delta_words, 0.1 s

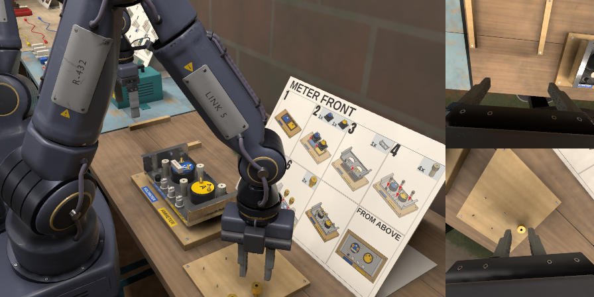R 55 531 525, 0 100 0, 98 0 -22, 31. L -257 444 1032, 0 100 0, 53 0 -85, 110. Base. Camera 595, 0 49 87, 100 0 0

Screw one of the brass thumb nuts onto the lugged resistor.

R right 1 down 2 B500500500
